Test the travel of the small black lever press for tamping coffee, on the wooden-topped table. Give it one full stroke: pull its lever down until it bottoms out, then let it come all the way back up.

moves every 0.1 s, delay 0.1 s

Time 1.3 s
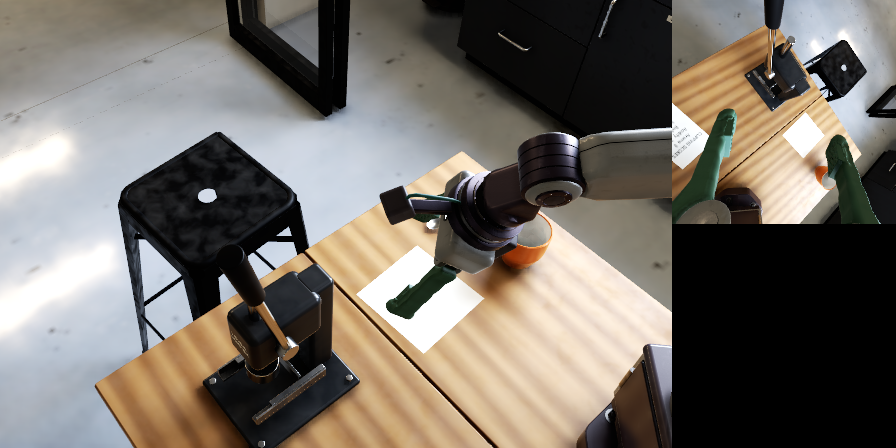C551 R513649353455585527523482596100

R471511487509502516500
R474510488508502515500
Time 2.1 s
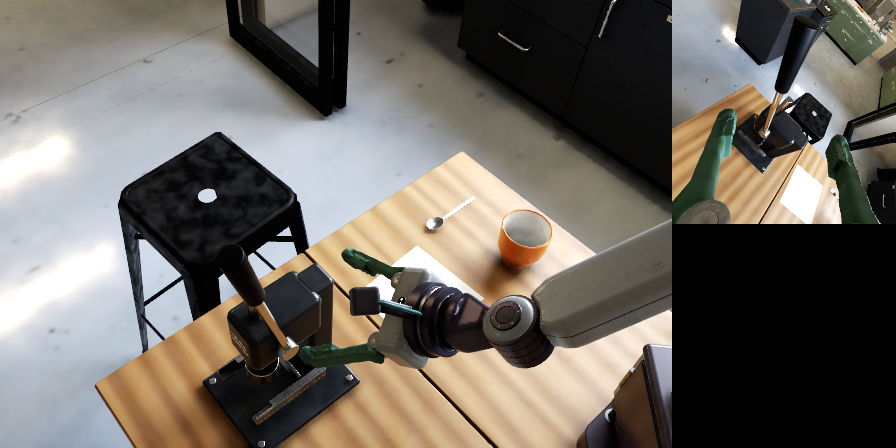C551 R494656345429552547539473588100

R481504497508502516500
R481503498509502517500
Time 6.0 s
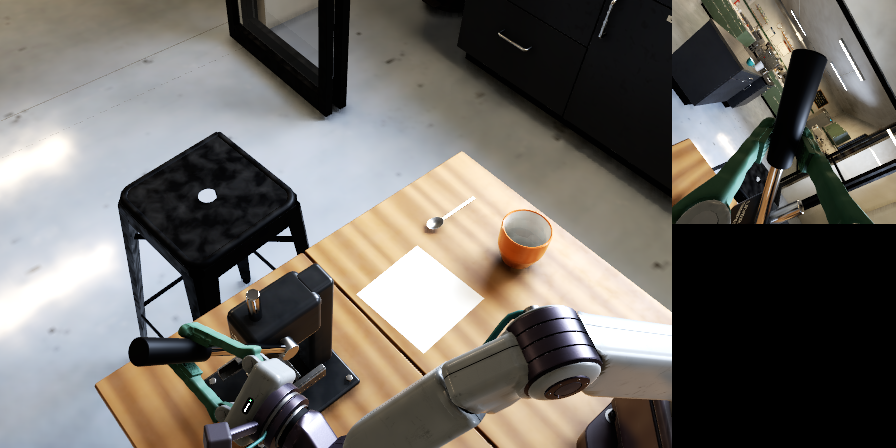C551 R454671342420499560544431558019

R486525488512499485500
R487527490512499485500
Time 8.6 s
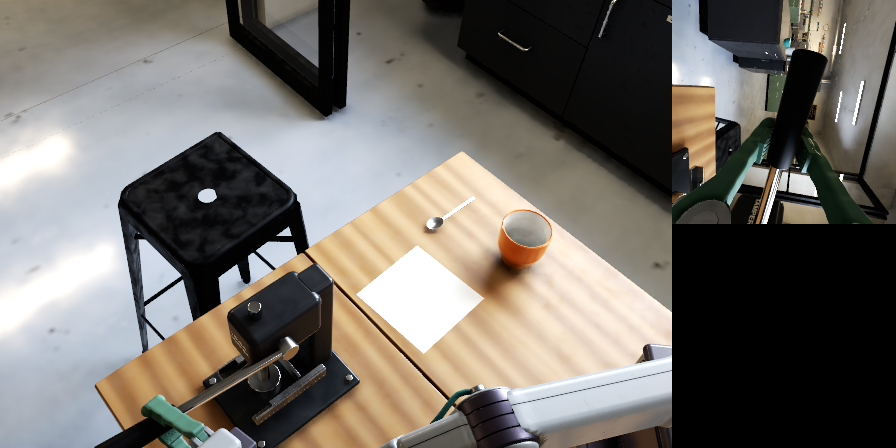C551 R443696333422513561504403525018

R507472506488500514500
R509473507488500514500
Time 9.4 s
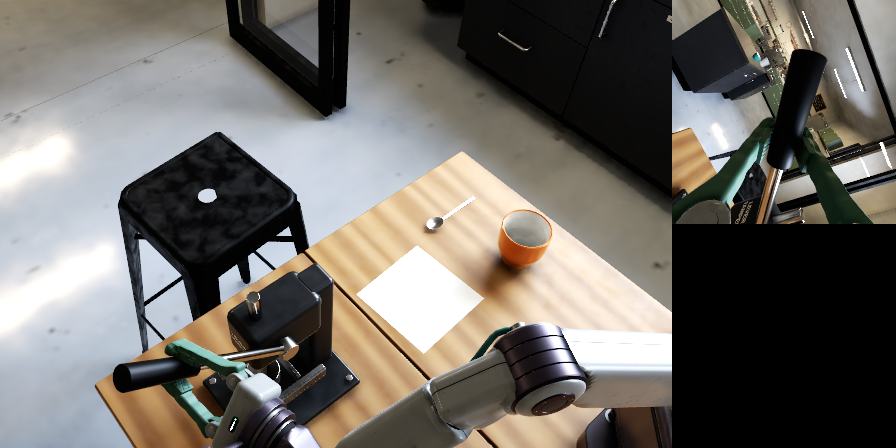C551 R453672341419500559542429557019

R517481513488499514500
R518482514488499514500
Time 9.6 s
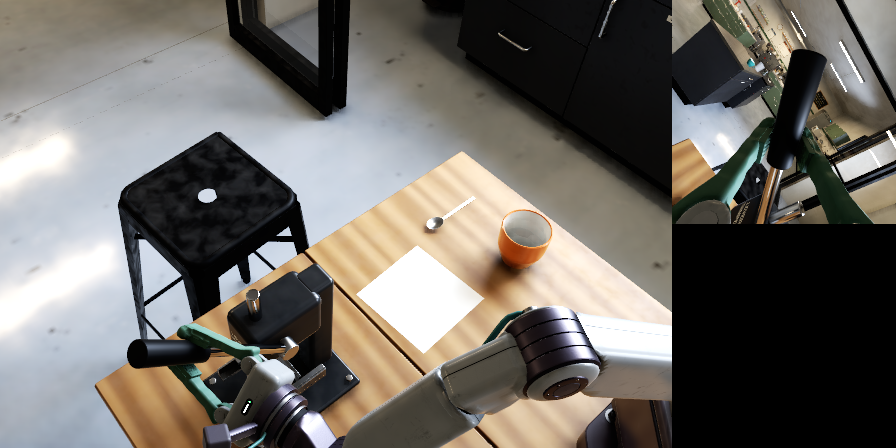C551 R455669343419497559547436561019

R519483515488500513500
R520485515488500513500
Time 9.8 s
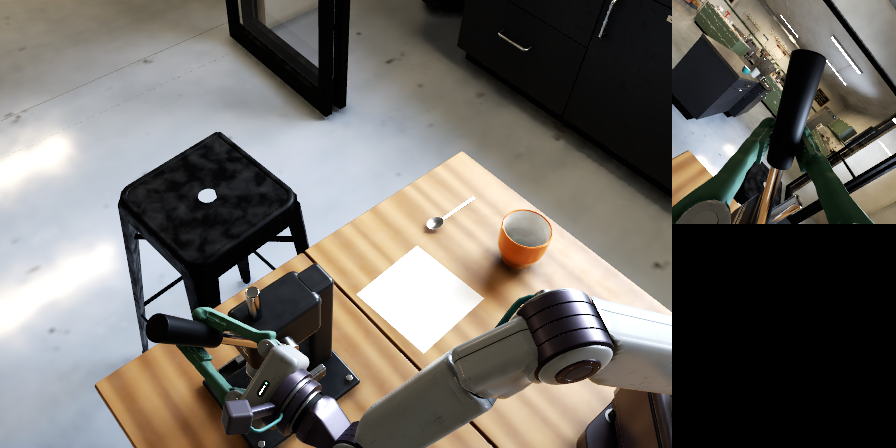C551 R460664347420493560554449567018

R520487516489499513500
R518490514490499512500
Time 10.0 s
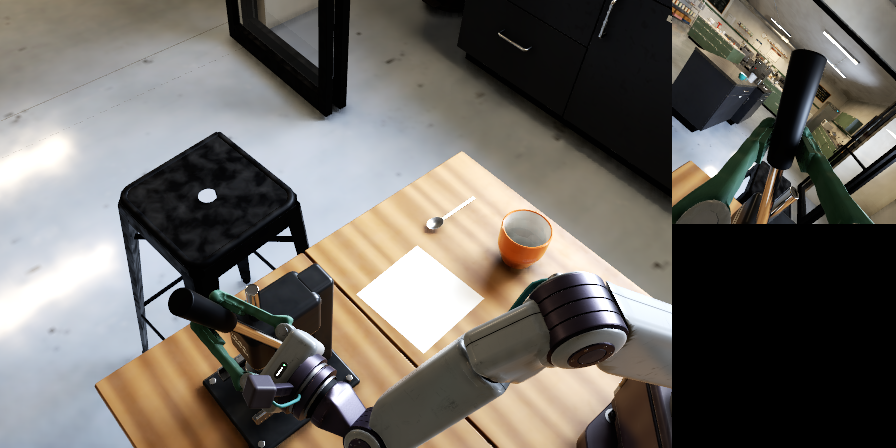C551 R463662350421491560558458570018

R517492512491500510500
R513495509493500508500
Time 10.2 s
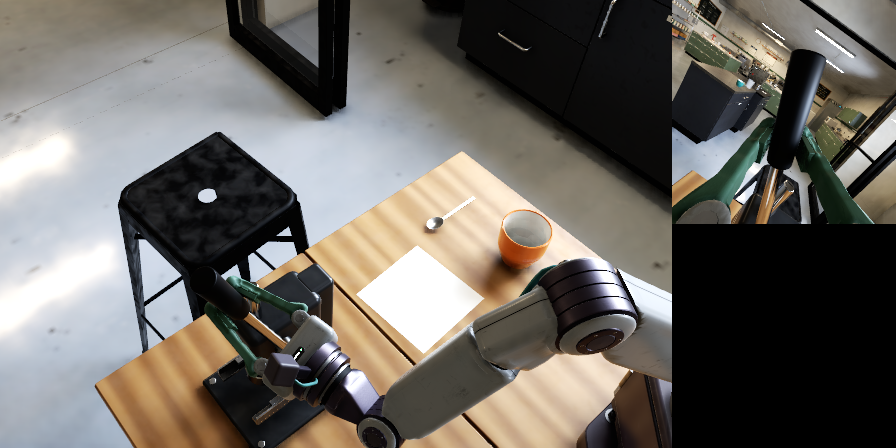C551 R467660353421489561561468573018

R509497506495500506500
R506498504
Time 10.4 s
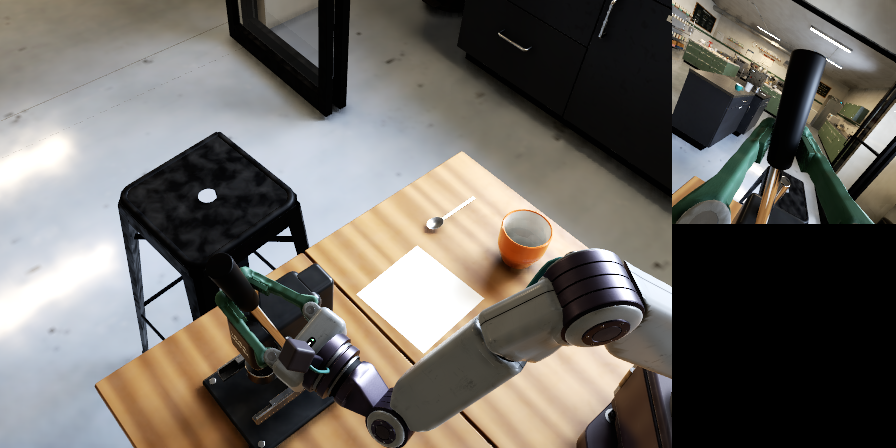C551 R469659355422488561562475574018

R504499502498500502540
R502500501499500501540
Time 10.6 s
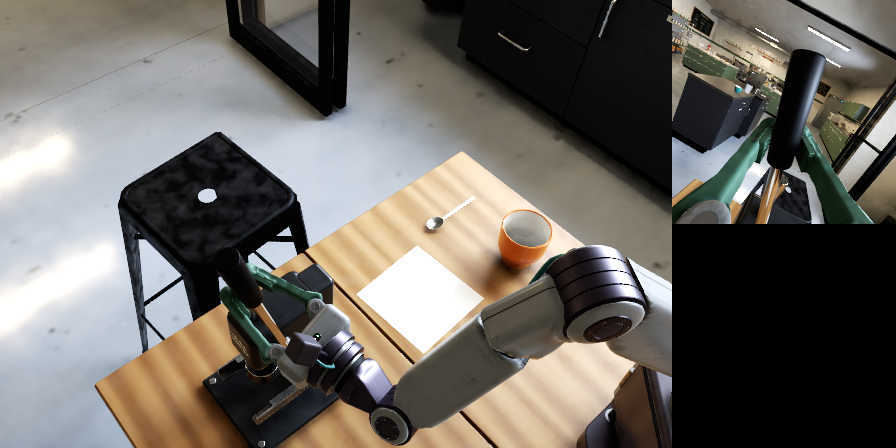C551 R470659356422487562563477575019

R501499500500500501540
R500499500500500500540
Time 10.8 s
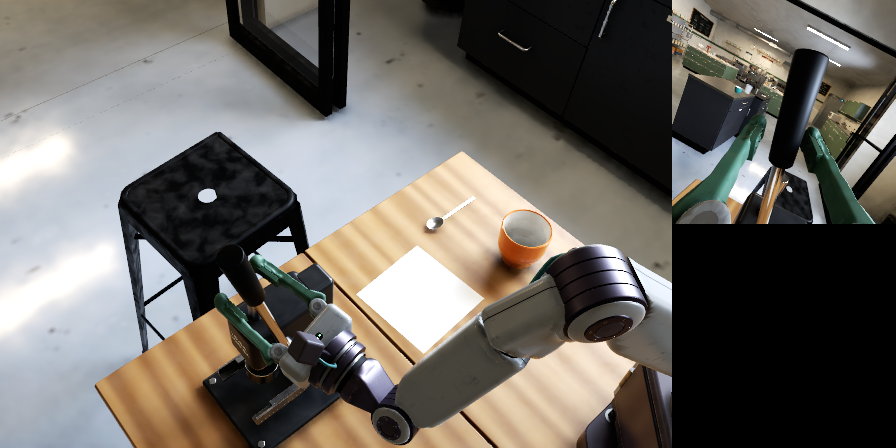C551 R470659356422487562563478575051

R500500500500500500538
hold
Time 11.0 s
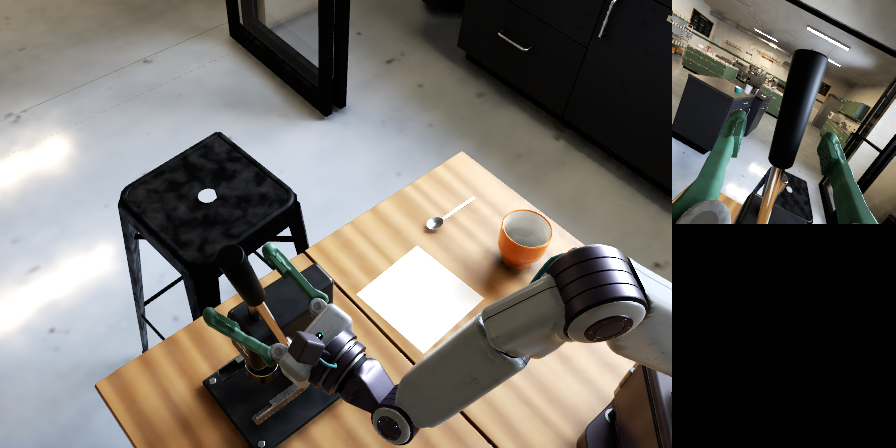C551 R470659356422487562563478575094

hold
hold
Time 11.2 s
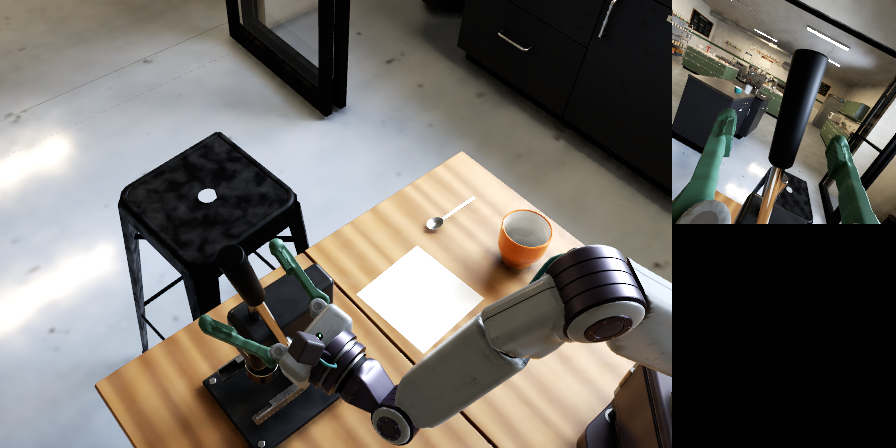C551 R470659356422487562563478575100

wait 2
R508499493
R517499484
R526499476
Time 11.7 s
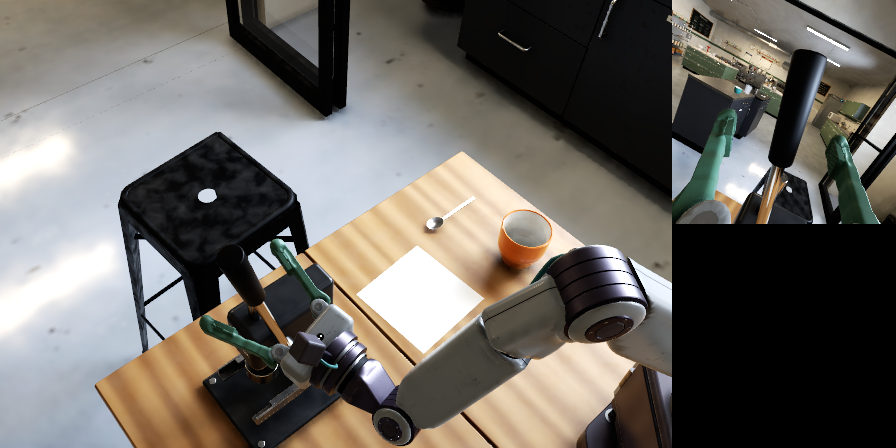C551 R472659355422487562563478575100

R531498472
R532498471500500500500
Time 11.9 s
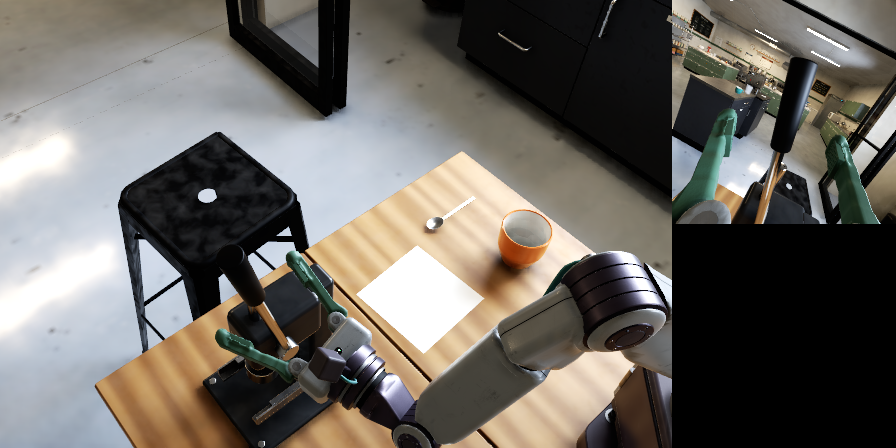C551 R477658350422487561563478575100

R530498473
R523498480
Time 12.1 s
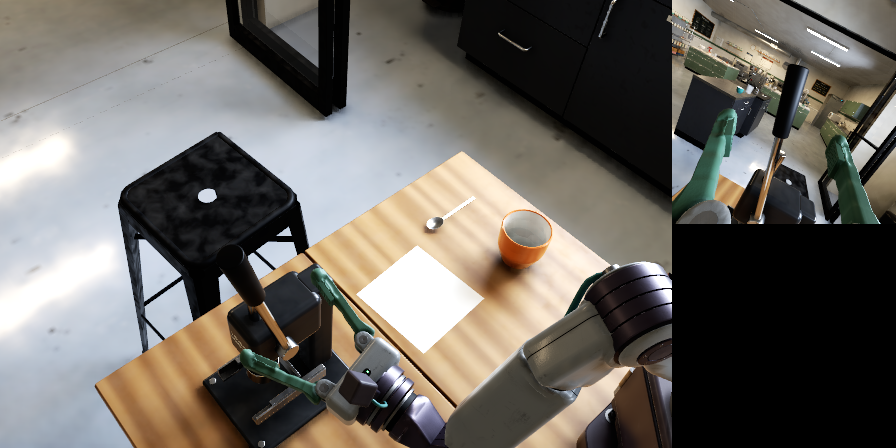C551 R484658344422487561562478575100

R514499488
R506500494
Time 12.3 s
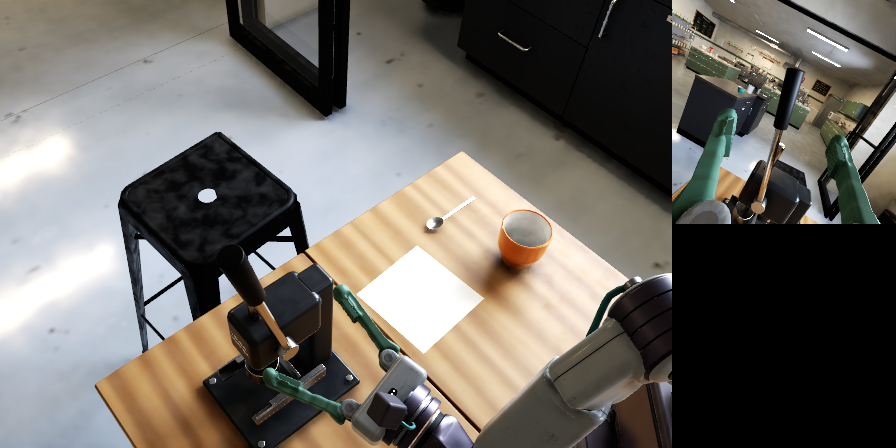C551 R490657339422487561562478575100

hold
hold
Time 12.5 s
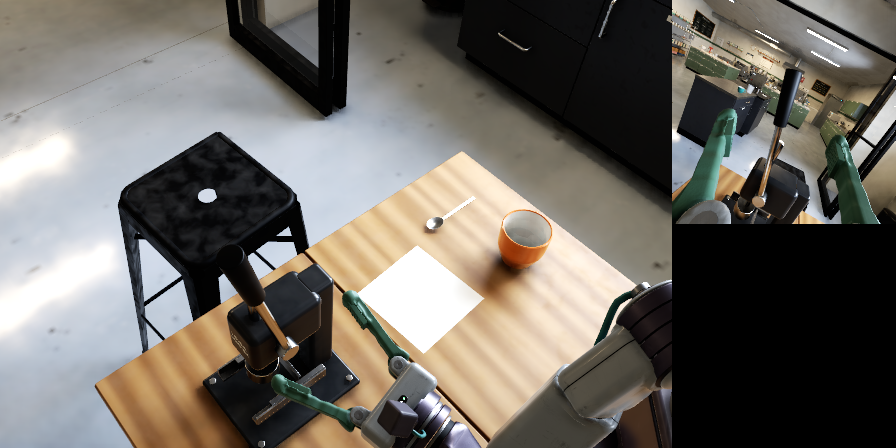C551 R491658338422487561563478575100

hold
hold
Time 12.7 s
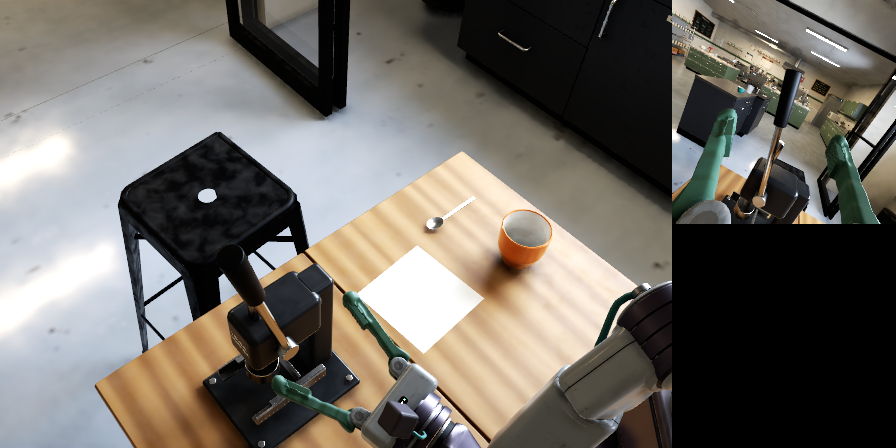C551 R491657338422487561563478575100

hold
hold
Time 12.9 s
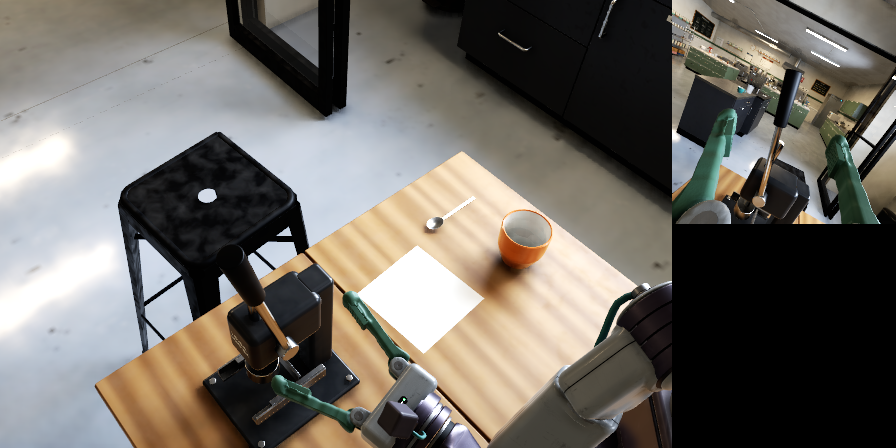C551 R491657338422487561563478575100

hold
hold
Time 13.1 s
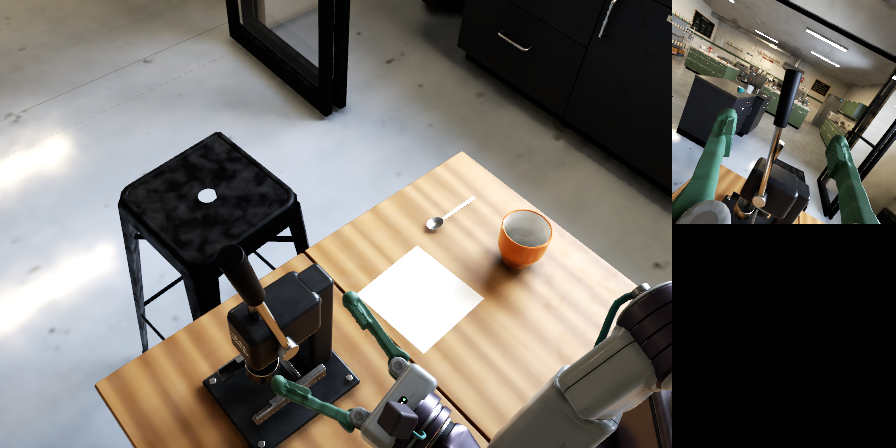C551 R491657338422487561563478575100

hold
hold
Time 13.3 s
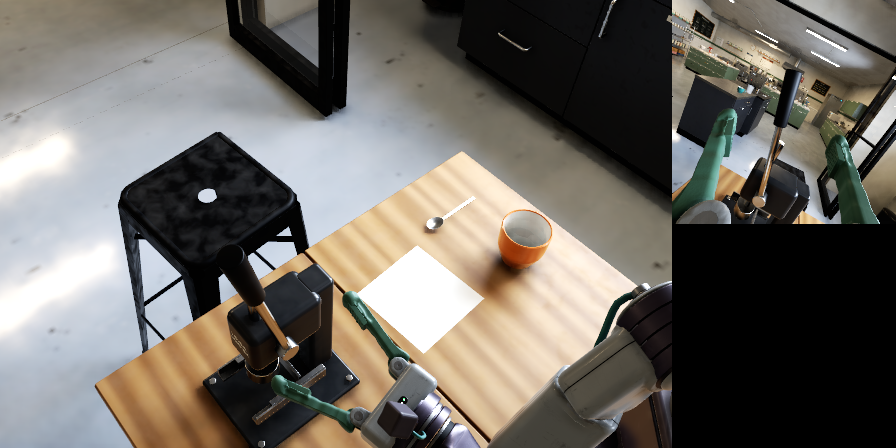C551 R491657338422487561563478575100

done
